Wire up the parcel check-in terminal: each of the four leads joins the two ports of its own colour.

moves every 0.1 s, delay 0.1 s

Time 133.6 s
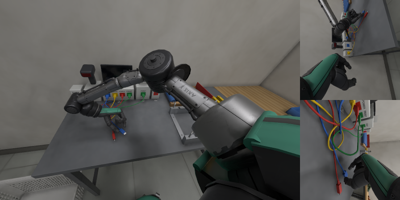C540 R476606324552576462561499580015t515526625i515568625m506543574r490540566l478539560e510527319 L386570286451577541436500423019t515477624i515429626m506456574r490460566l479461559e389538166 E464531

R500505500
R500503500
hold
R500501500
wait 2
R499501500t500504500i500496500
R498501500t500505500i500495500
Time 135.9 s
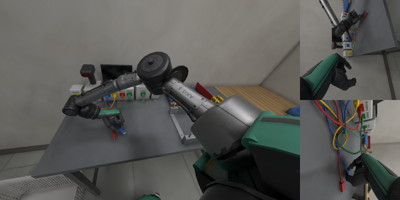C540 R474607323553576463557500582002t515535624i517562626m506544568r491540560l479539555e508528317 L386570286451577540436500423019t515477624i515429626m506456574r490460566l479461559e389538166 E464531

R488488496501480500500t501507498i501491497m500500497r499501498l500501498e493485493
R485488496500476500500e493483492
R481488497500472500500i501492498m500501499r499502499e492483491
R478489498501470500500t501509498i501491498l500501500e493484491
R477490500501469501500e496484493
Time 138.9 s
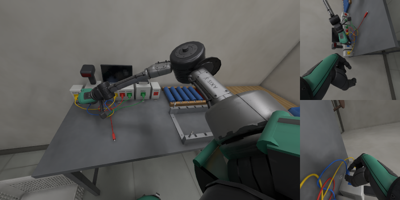C540 R427600359481575563403496475004t516534624i516562626m507545563r490543557l478542551e532521327 L386570286451577541437500423019t515477624i515429626m506456574r490460566l479461559e389538166 E464531

hold
R500499500501500499500
R499499501503500499500
R497498504506499498500
R496498507507499498500
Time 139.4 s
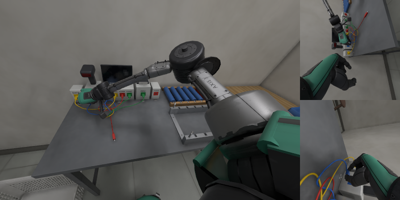C540 R427600359482574565403497475004t516534625i516562626m507545564r490543557l479541552e531521326 L386570286451577541437500423019t515477624i515429626m506456574r490460566l479461559e389538166 E464531

R496498509
R498499509
R499499509
R499499507
R499500506
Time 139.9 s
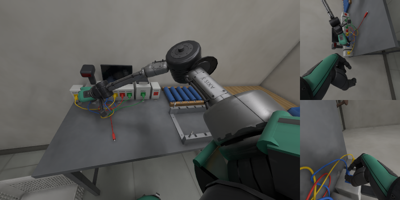C540 R425599364482571568403500474004t516534625i516562626m507545564r490543557l479541552e529520326 L386570286451577541436500423019t515477624i515429626m506456574r490460566l479461559e389538166 E464531

R499500505
R499500505
R499499504
hold
R500499502
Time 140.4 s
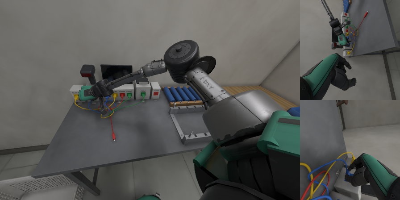C540 R425599366482571568403500474004t516534624i516562626m507545564r490543557l479541552e527520325 L386570286451577541436500423019t515477624i515429626m506456574r490460566l479461559e389538166 E464531

hold
hold
Rt500509497i501489497
Rt500511496i501488496r500500499l500501499
Rt500515495i502483495
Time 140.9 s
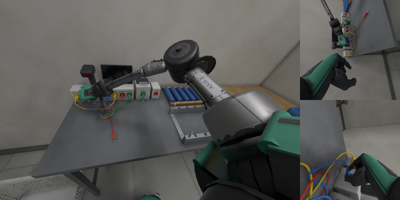C540 R424599367482571568403500474003t516535624i516562626m507545564r490543557l479541552e527520325 L386570286451577541436500423019t515477624i515429626m506456574r490460566l479461559e389538166 E464531

Rt502524490i505474489l500501500
R500499501t503533484i507465483
R501498501t503534483i507465482
R501497501t503530486i506468485m500500499l500500499
R500497501t503529487i506470486r500500499
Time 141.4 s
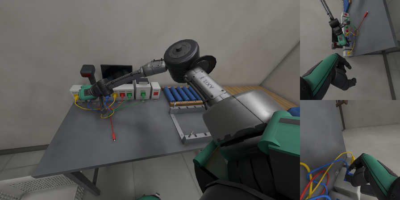C540 R425598367482571568403500474002t516536624i516561626m507545564r490543557l478542552e527520325 L386570286451577541436500423019t515477624i515429626m506456574r490460566l479461559e389538166 E464531

R500498502t502521492i504477491m500501498r500501498
R500500502t501515495i503483494
R501502502r500501500
R500503502t503517494i500480492m500500501
R500502504t503521492i501477491
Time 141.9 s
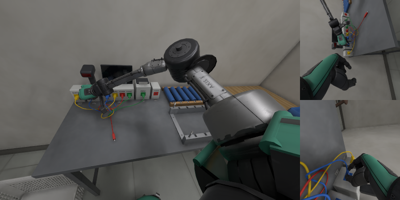C539 R425598367482571568403500474003t515535624i518561626m507546562r490544555l478542550e527519325 L386570286451577541436500423019t515477624i515429626m506456574r490460566l479461559e389538166 E464531

R500502504t504525490i503474489
Rt503528487i505472487r500499500
Rt503531485i506469485
Rt504534483i507466482
R501501503
